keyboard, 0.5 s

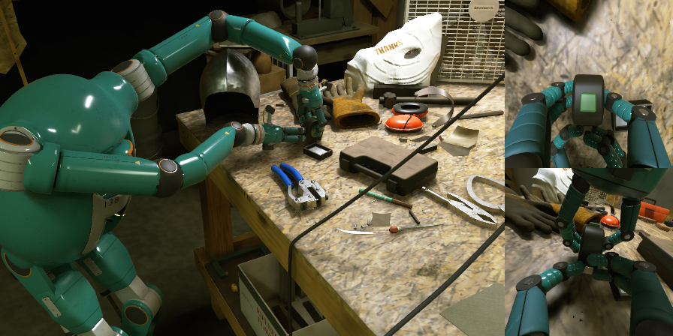R 117 672 1425, 84 25 48, 54 -28 -80, 6, tips 0 -14 131, 12 6 129, -12 12 129. L 160 672 1452, 14 98 10, 51 2 -86, 27, tips 0 22 145, 12 -23 146, -12 -22 147. Camera 711, -2 48 88, 100 4 0

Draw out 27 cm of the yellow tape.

R> a38 r13 s22 x6 thumb 0 1 0 index 0 -2 0 middle 0 -2 0 L> x15
